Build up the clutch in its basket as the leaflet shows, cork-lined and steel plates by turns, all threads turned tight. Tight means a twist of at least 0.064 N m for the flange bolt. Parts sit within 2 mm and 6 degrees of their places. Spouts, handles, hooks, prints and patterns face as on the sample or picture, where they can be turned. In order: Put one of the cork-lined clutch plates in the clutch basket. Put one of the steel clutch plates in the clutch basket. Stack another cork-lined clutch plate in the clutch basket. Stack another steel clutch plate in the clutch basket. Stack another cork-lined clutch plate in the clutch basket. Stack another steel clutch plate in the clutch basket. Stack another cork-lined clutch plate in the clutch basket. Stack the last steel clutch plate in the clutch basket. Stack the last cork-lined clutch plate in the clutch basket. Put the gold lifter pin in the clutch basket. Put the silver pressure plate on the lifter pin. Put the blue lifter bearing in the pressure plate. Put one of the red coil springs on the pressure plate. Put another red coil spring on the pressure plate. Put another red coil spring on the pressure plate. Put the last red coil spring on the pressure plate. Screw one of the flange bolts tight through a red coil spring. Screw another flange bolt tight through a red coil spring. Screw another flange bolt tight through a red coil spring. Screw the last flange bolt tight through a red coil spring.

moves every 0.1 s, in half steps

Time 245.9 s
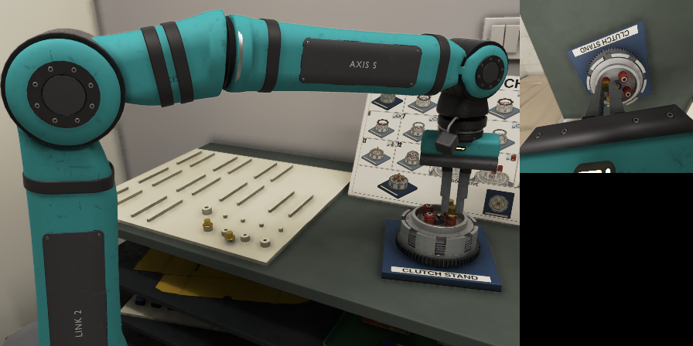C521 R574587420500600500407500538011

R498498501500584500500
R498498501500622500500
R496498500500638500500
R496498501500644500500
R497498500500644500500
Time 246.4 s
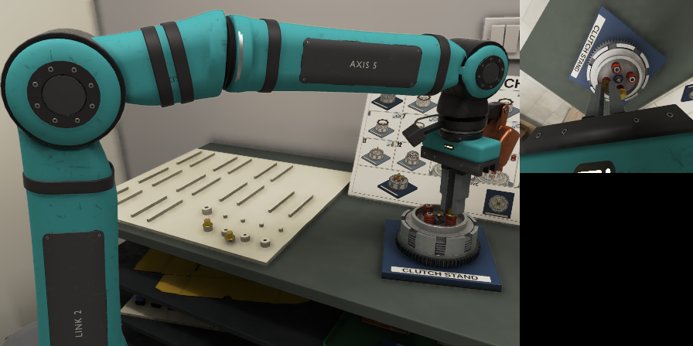C521 R574587419500600500460500592011

R497498501500646500500
R496498501500646500500
R496498501500646500500
R496498502500646500500
R497498503500646500500
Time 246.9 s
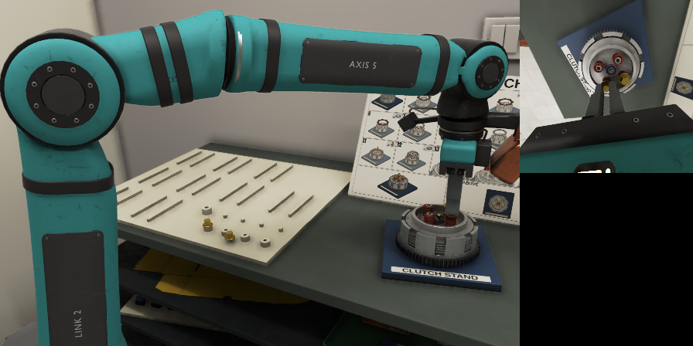C521 R574587419500600500551500586011

R496498502500646500500
R497498502500648500500
R497498503500648500500
R496498502500648500500
R497498503502646501500
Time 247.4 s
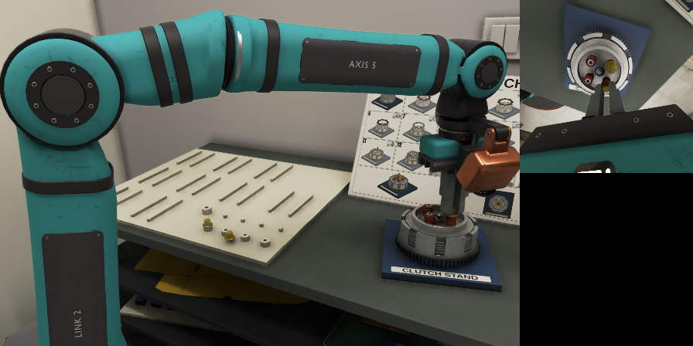C521 R574587419500600499600500509011

R497498504502646500500
R498498504502646500500
R496498503502646500500
R497498503502640499500
R498498504502604499500
